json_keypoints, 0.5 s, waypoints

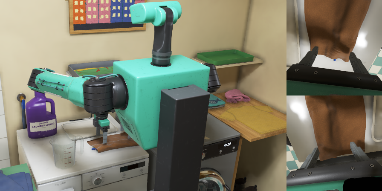R 514 -96 67, 2 8 -100, 100 -1 2, 86. L 524 47 66, 3 0 -100, -100 2 -3, 86. Base. Camera -1005 691 991, 80 -47 -38, -49 -87 5
{"right": {"points": [511.2, -105.7, 186.9, 461.4, -95.9, 66.0, 566.9, -96.4, 68.6]}, "left": {"points": [520.5, 47.8, 186.3, 471.7, 48.4, 64.7, 577.2, 46.4, 68.1]}, "base": [0.0, 0.0, 0.000]}

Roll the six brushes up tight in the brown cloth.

{"right": {"points": [488.7, -98.4, 182.3, 438.2, -88.3, 61.7, 543.9, -88.7, 63.8]}, "left": {"points": [499.7, 42.9, 181.0, 450.1, 43.7, 59.7, 555.6, 41.7, 62.4]}, "base": [-0.1, 0.0, 0.000]}
